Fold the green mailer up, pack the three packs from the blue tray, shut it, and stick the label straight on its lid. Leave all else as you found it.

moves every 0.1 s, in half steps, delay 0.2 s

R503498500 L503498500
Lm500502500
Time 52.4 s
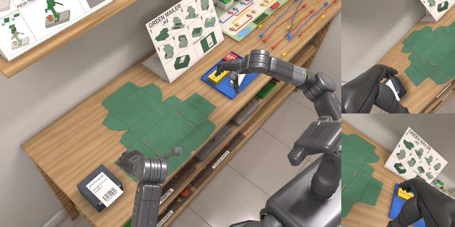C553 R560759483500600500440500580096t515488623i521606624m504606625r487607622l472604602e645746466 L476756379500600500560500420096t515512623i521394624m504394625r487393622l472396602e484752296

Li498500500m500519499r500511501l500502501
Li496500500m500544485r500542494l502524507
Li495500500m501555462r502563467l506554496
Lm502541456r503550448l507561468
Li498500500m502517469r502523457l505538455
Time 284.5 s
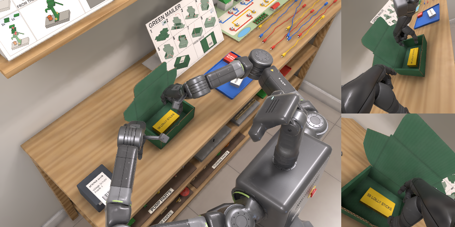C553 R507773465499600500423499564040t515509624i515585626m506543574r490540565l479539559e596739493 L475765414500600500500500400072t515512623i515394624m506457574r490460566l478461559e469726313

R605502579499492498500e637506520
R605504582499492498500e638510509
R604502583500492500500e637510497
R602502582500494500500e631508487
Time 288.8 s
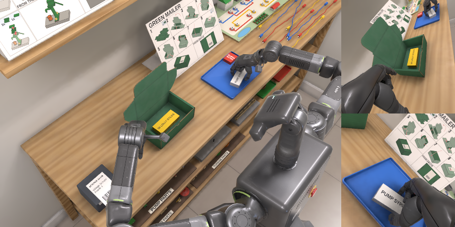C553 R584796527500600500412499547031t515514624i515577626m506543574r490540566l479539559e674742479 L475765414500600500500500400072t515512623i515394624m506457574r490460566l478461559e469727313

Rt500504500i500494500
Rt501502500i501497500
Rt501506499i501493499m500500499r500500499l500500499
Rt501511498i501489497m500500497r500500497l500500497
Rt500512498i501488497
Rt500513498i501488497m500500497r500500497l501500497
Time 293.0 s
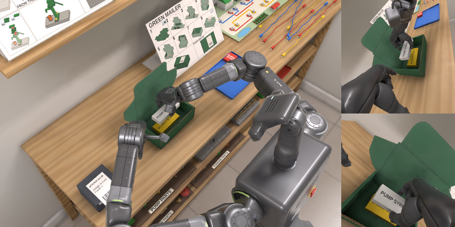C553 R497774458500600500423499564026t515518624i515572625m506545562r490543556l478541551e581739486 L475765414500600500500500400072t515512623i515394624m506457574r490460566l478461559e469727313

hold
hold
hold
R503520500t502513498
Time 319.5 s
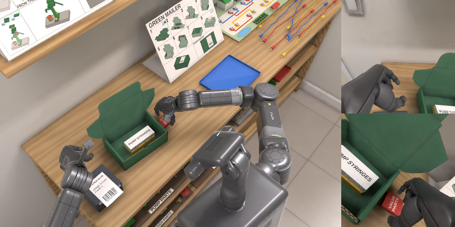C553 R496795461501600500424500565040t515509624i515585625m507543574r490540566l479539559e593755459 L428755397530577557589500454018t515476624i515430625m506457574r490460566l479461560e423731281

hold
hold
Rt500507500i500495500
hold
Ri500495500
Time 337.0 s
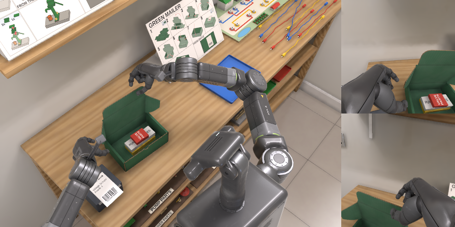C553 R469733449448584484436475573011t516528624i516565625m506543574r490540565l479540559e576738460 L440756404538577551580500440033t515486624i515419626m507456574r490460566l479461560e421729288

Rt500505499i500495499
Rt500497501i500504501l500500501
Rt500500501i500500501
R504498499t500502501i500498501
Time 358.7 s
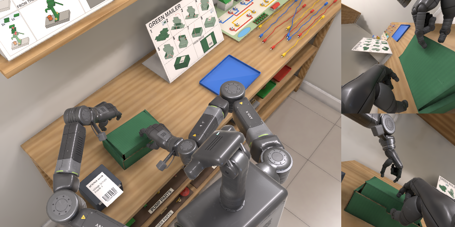C553 R479776422457587525442452566023t515522624i515576625m507543570r490541562l479540556e561750456 L441774440496598521435513425032t515485625i515420626m506457575r490460567l479461560e425742339

R506508495482498491500t500493500i501507500m500500503 L474470465505462493500t500497500
R507508497482498491500t500495500i500506500m500500502r500500502l500500501 L475468466503462495500t500493499i500508499m500500499r500500499
R507510497481498492500t500495500i500506500 L474472465502462493500t501481496i502520495m500500497r500500497l500500498
R506508498480498491500l500499501 L475472463502462493500t499500500i500499500m500499500r500500499l500499500
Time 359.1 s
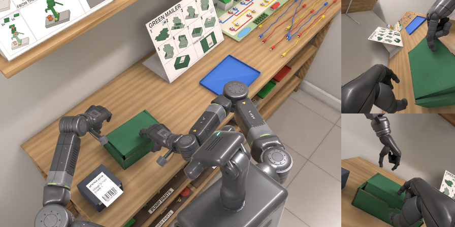C553 R480778421461591516439462570035t515514624i516584625m507543573r490541564l479540558e564750457 L436770434494597522454517413025t515482624i515426626m506457574r490460566l479461560e421738327

R504508499477496490500m500500501 L478474461505462493500t500506501m500500501r500500501
R503506500476496489500 L479474458505462493500l500500501
R503508500480496491500t500499500i500499500l501500501 L480474457503462495500i499496500e496478447
R502510499487498493500i500497500r500499501 L482476458502462493500t500501500e498478453
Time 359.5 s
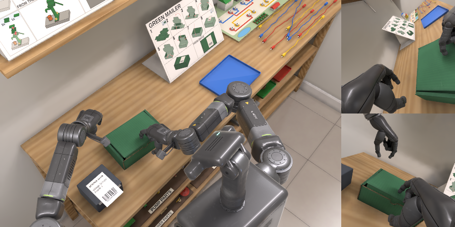C553 R481780420467594501436477573039t515511624i515588625m507543574r490541565l478539559e568751458 L431765427493597523479522405025t515481624i516426625m506456574r490460566l479461560e419734316

R502512499 L483476457503462495500
R502510499i500495501 L483478454503462495500
R502506499i500494501 L485478453503462495500
Ri500494501 L487478452504462492500
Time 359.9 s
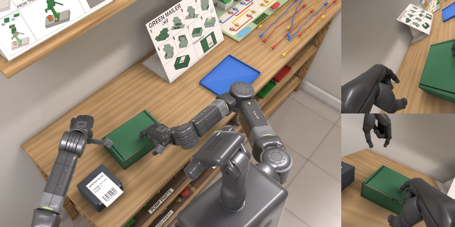C553 R481782420470595495435483574040t515510624i515588625m507543574r491540566l479539560e569752458 L427760417491597524508524403026t515482624i515425625m506457574r490460566l479461560e419731307

Ri500494500 L488480453504462492500
Ri500493500 L486478454502462493500
L486478454503462495500
Ri500493500 L488482463502470496500
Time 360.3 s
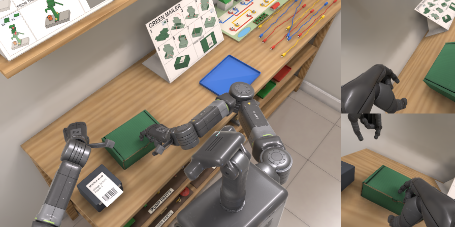C553 R481782420470595495435483574040t515510624i515587625m507543574r491540566l479539560e569752458 L424757409490597524530526408026t515482624i515425625m506457574r490460566l479461560e419730299

Ri500492500 L496490480502484499500
hold
Ri501492500
hold
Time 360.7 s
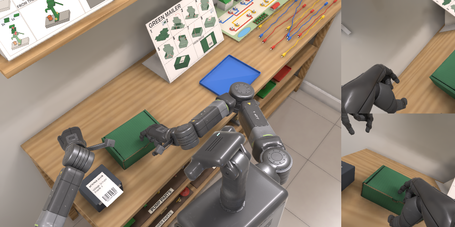C553 R481782420470595496435483574039t515511624i515585625m507543574r491540566l479539560e569752458 L422755404488596524543526414026t515482624i515425625m506457574r490460566l479461560e419729296

hold
L503496500500500500500
hold
Ri500493500 L504496502
hold
L503496500
Ri500493500
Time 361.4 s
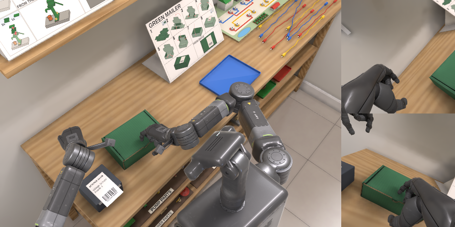C553 R481781420469595496435482574038t515511624i515584625m507543574r491540566l479539560e569752458 L422755405488596523543526414026t515482624i515425625m506457574r490460566l479461560e419729297

hold
R503494497e498490501
R503454497e494466502
R502412499499498498500t500503501e490444503
R501404502502484499500t500505501i500496500e507444505
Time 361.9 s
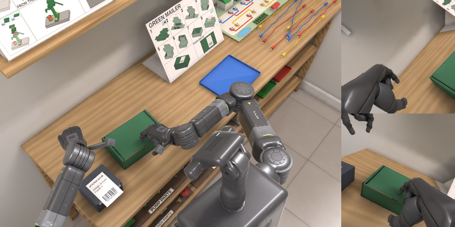C553 R481777420470595495434483574035t515511624i515578625m507543574r491540566l479539560e569750458 L422755405488596523543526414026t515482624i515425625m506457574r490460566l479461560e419729297

R503432503503470495500t500505500i500496500
R501458514505462493500t500504500
R497470525505460493500t500504500
R496480537503460495500t500502500i500497500
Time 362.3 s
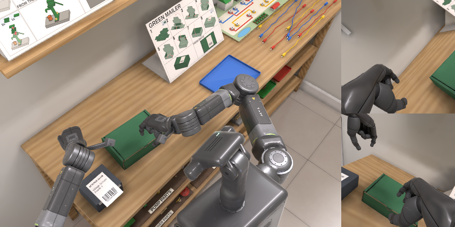C553 R481765420474596493423484562028t515516625i515574625m507543574r491540566l479539560e572742459 L422755405488596523543526414026t515482624i515425625m506457574r490460566l479461560e419729297

R496486539503460495500t501508499i501491499m500500498r500501498l500500498
R496492542503458495500t500502500i500499500m499500500r499500500l500500499
R496494542506458495500i500503500l499500500
R497496544506460495500i499505500m500500501r500500501l500500501
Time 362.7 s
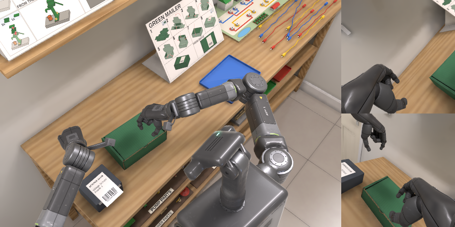C553 R480762428481598489409487538019t516522624i516569625m506543573r490540565l479539559e579742460 L422755405488596523543526414026t515482624i515425625m506457574r490460566l479461560e419729297

R496496542506460495500
R496498542505460493500
R494498541503458495500
R496498542505458493500e483498498
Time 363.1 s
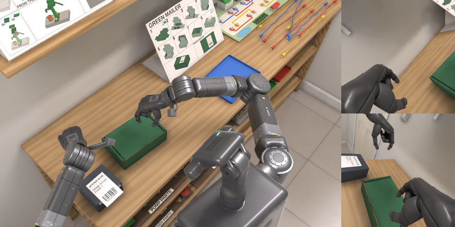C553 R479762436488599488401489512023t515520625i515574625m506543574r490540566l479539560e580743460 L422755405488596523543526414026t515482624i515425625m506457574r490460566l479461560e419729297

R496498542505458493500
R494498541506460495500
R494498541505460496500
R494498541506460495500
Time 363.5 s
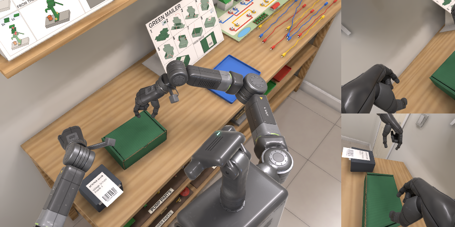C553 R477762446496599489402494481023t515520625i515574625m506543574r490540566l479539560e576743460 L422755405488596523543526414026t515482624i515425625m506457574r490460566l479461560e419729297

R496496542505458493500
R496496539505458493500
R496498537505462493500
R499498524505474496500
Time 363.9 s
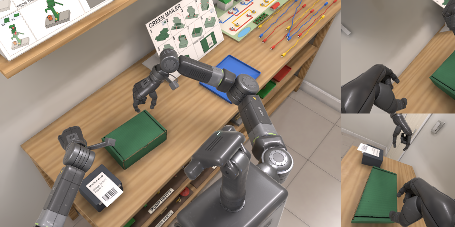C553 R477762453503600491409498458023t515520625i515574625m506543574r490540566l479539560e567742458 L422755405488597523543526414026t515482624i515425625m506457574r490460566l479461560e419729297

hold
hold
hold
hold
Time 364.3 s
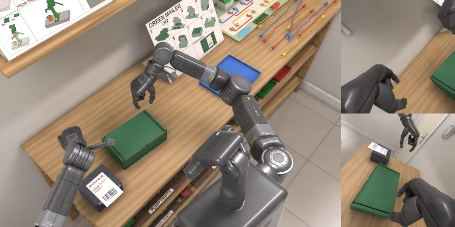C553 R476762456505600493415501447024t515520625i515574625m506543574r490540566l479539560e563741457 L422755405488596523543526414026t515482624i515425625m506457574r490460566l479461560e419729297

hold
R501498502
hold
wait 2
R504498499
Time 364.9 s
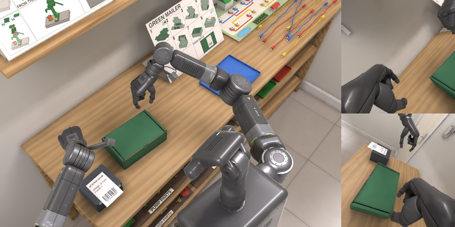C553 R476762456505600493415501448024t515520625i515574625m506543574r490540566l479539560e563741457 L422755405488596523543526414026t515482624i515425625m506457574r490460566l479461560e419729297

R505498503 B499500502
R508498507500502500500 B499500504
R510498510 B498500506
R514498511500504500500 B497500508
R517500517500504500500 B496500510
R521498519500506500500 B495500512
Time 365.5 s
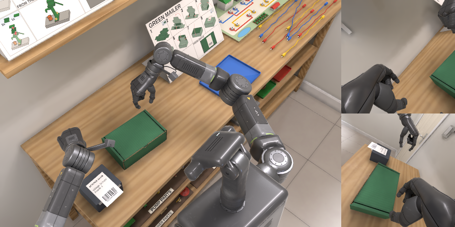C553 R476762457505600493415501447024t515520625i515574625m506543574r490540566l479539560e562741457 L422755403488597523544526414026t515482624i515425625m506457574r490460566l479461560e420729294

R522498524500506500500 B495500514
R524498527500508500500e525496505 B494500516
R525496528501508502500 B494501517
R530496530501508502500 B493501518
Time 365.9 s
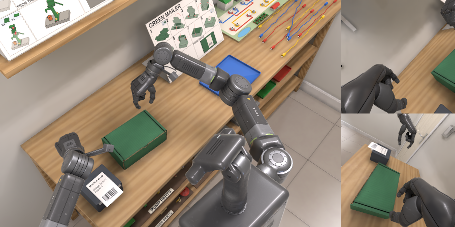C553 R476762456505600493415501448024t515520625i515574625m506543574r490540566l479539560e562741457 L421755396487596523547526416026t515482624i515425625m506457574r490460566l479461560e423729287

R531496532500508500500 B493500520
R532500536500508500500 B492500521
R533500538500508500500 B492500522
R534500539500510500500 B492500523
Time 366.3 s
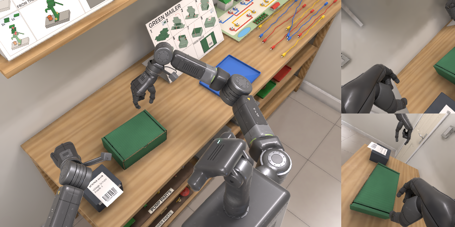C553 R476762456505600493415501448024t515520625i515574625m506543574r490540566l479539560e562741456 L419755385486596522552526419026t515482624i515425625m506457574r490460566l479461560e428729278

R536496538500510500500 B491500524
R537498542500510500500 B491501525
R538498541500510500500 B491501525
R538496541500512500500 B491500525
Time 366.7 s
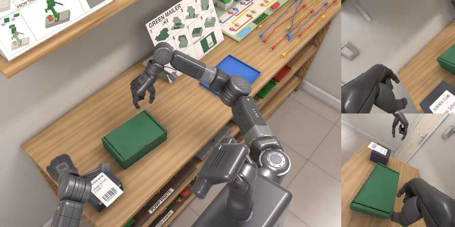C553 R476762456505600493415500447024t515520625i515574625m506543574r490540566l479539560e562741456 L418755374484597521558526423026t515482624i515425625m506457574r490460566l479461560e434729266

R537498542500512500500e532496508 B490500525
R538498544500510500500e532494508 B490500526
R538496541500510500500 B491500525
R536498541500510500500 B491500524
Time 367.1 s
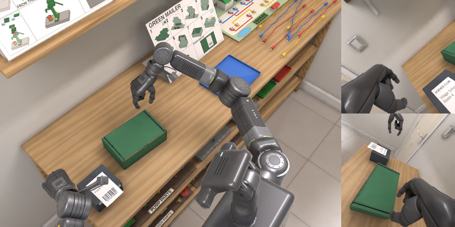C553 R476762456505600493415500448024t515520625i515574625m506543574r490540566l479539560e562741455 L417755362483597520563526426026t515482624i515425625m506457574r490460566l479461560e442729255

R534498542500510500500 B492501523
R534500539500510500500 B492501523
R532496536500510500500 B492500522
R529498533500510500500 B492500521
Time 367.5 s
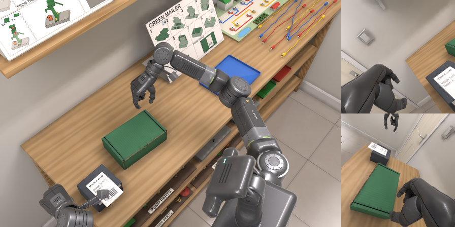C553 R476762456505600493415500448024t515520625i515574625m506543574r490540566l479539560e561741454 L418755348481596518568526432026t515482624i515425625m506457574r490460566l479461560e450729245

R531496532500508500500 B493500519
R527498530502508499500 B494500518
R524498527502506499500 B494500516
R520498525500506500500 B494501515
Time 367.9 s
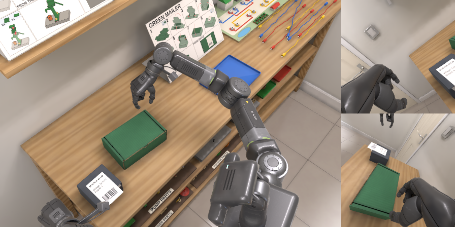C553 R476762456505600493415500448024t515520625i515574625m506543574r490540566l479539560e561742454 L419754338480596517572526436026t515482624i515425625m506457574r490460566l479461560e457729237

R520498522500506500500 B495501513
R518498516 B496500511
R514498514500504500500 B497500509
R512498511 B497500507
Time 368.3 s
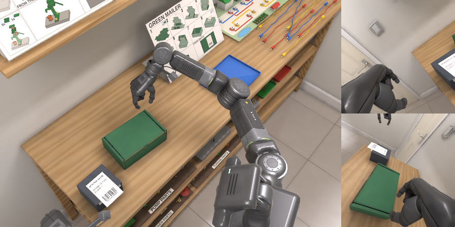C553 R476762456505600493415501448024t515520625i515574625m506543574r490540566l479539560e560742453 L420755331480596517574526439026t515482624i515425625m506457574r490460566l479461560e462729231

R509498508 B498500505
B499500503
hold
hold
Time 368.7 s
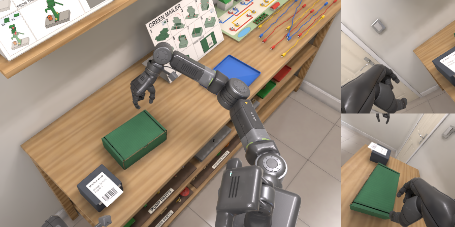C553 R476762456505600493415500447024t515520625i515574625m506543574r490540566l479539560e560742453 L421755329479596516575526440026t515482624i515425625m506457574r490460566l479461560e464729229

R502496499
hold
R502496499501502502500
R502498499
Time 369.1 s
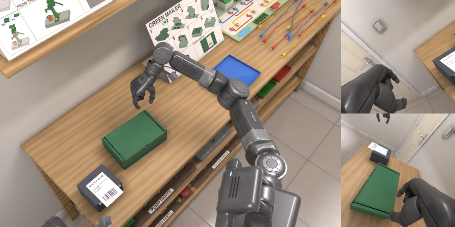C553 R476762456505600493415501447024t515520625i515574625m506543574r490540566l479539560e560742453 L421755329479597516575526440026t515482624i515425625m506457574r490460566l479461560e464729229

hold
hold
L524508517516502497500t500498500i500501500
R499496498500498500500 L545520533530504496500t500497500i500502500
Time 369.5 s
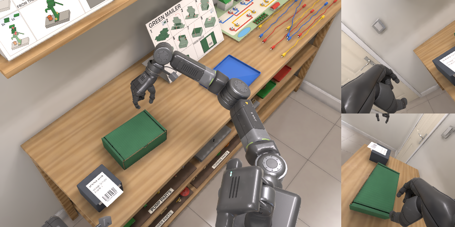C553 R476762457505600493415500448024t515520625i515574625m506543574r490540566l479539560e561742453 L421755329479596516575526440026t515482624i515425625m506457574r490460566l479461560e464729229

L561528543540506496500t500488498i501511498m500500498r500500498l500500499
L561526543542506497500t500499500i500501500m500499500r499500500l501500500
L559526545542506494500t501491499i501508499m500500499r500500499l500500499
L561528546542508494500t500504501i500497501m500500501r500500501l500500501
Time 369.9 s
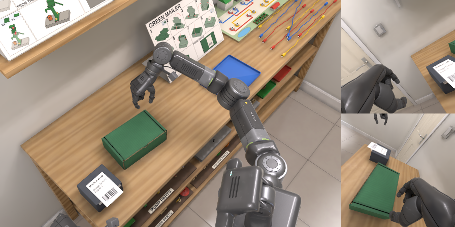C553 R476762457505600493415500447024t515520625i515574625m506543574r490540566l479539560e560742453 L429758336482592535574536444016t515475624i516431624m506457573r490460565l479461559e465736226

L561528546542508494500
L559528545540506496500i499496501
L559530545540506496500e497566515
L557534544542506494500
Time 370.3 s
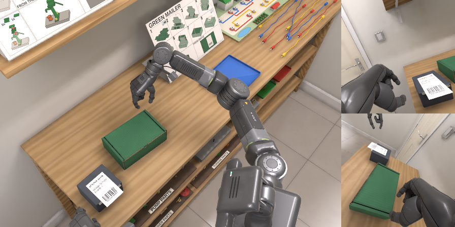C553 R476762457505600493415500447024t515520625i515574625m506543574r490540566l479539560e560742453 L441764346487579560573548452019t515477624i516429625m506457574r490460566l479461560e465746227

L549544538542508494500
L537552527540506496500
L521538514526504497500
hold
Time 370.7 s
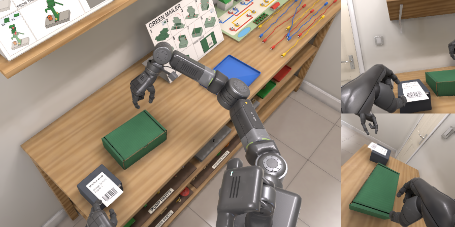C553 R476762457505600493415500447024t515520625i515574625m506543574r490540566l479539560e560742453 L452772356493558581574558464021t515478625i515428626m506457574r490460566l479461560e467764229

hold
hold
L500500497
hold
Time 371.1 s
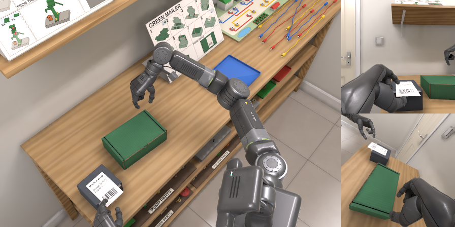C553 R476762457505600493415500447024t515520625i515574625m506543574r490540566l479539560e560742453 L453774357495554584574559467021t515478625i515428626m506457574r490460566l479461560e468768230

hold
R502496496
R501496494
hold
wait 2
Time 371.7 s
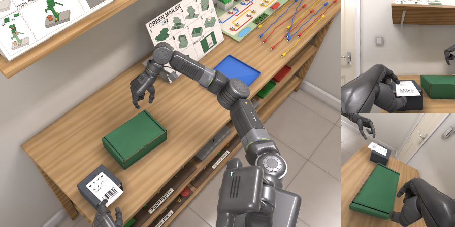C553 R476762456505600493415500447024t515520625i515574625m506543574r490540566l479539560e560742453 L453774356494554584574559467021t515478625i515428626m506457574r490460566l479461560e468768230

L497518528t500499500i500501500
L494536553t500496500i500504500e481538556
L497538557t500495499i500504499r500500499l500500499e484538559
L497522538t500491498i501508498m500500497r500500497l501500497e490524539
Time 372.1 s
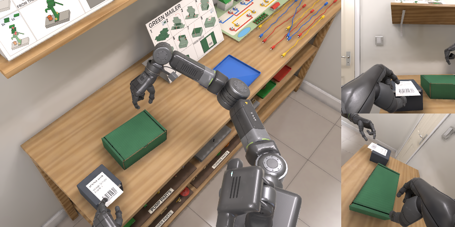C553 R476761456505600493415500447024t515520625i515574625m506543574r490540566l479539560e560742453 L453778361495554584574559467019t515477625i515429626m506457574r490460566l479461560e467772235

L500506516t500496500i500505500m500500501r499500500l501500500e497510518
L503498503t500499500i500502500m500500501r500500501e498502507
L500492497t500503501i499498501l500500501e498496501
L500490497t500497500i500503500e496496501
